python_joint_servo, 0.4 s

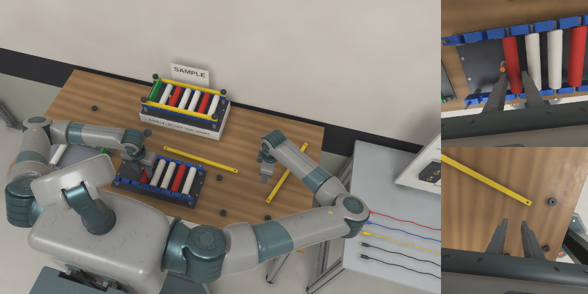R joints 69 58 -85 111 75 -81 -37, 534 -336 936, 0 0 -100, -100 0 0, 30. L joints 55 38 -83 123 58 -92 84, 438 149 874, 0 0 -100, 1 -100 0, 33. Torso joints 829. Base. Camera -144 -332 2235, 50 13 -86, 28 -96 1
right.servo_j([1.203, 1.011, -1.490, 1.937, 1.305, -1.422, -0.637])
right.gripper.move(0.030)
left.servo_j([0.957, 0.670, -1.457, 2.149, 1.015, -1.598, 1.458])
left.gripper.move(0.033)
torso.move(0.829)
base.move(0.000, 0.000, 0.000)

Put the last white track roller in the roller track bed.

right.servo_j([1.204, 1.012, -1.490, 1.940, 1.306, -1.424, -0.636])
left.servo_j([1.004, 0.876, -1.420, 2.246, 1.106, -1.566, 1.357])
